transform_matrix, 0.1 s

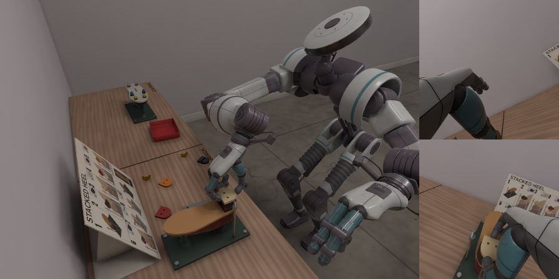R 786 237 154, 3 25 -97, 100 -5 1, 29, tips 23 24 136, 24 92 138, 9 55 86. L 743 562 280, 61 9 -78, -78 -11 -62, 119, tips 21 14 152, 30 -130 154, 6 -130 154. Base. Camera 1097 730 761, -38 -74 -56, -88 47 -3
right matrix: 0.047 0.999 0.027 0.786 0.968 -0.052 0.245 0.237 0.246 0.014 -0.969 0.154; gripper: 0.029; thumb: 0.023 0.024 0.136; index: 0.024 0.092 0.138; middle: 0.009 0.055 0.086
left matrix: 0.148 -0.775 0.614 0.743 -0.989 -0.113 0.095 0.562 -0.004 -0.621 -0.783 0.280; gripper: 0.119; thumb: 0.021 0.014 0.152; index: 0.030 -0.130 0.154; middle: 0.006 -0.130 0.154
base: 0.000 0.000 0.000

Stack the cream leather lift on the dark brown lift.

right matrix: 0.046 0.999 0.026 0.785 0.968 -0.051 0.245 0.237 0.246 0.014 -0.969 0.148; gripper: 0.027; thumb: 0.024 0.026 0.135; index: 0.024 0.090 0.138
left thumb: 0.021 0.013 0.152
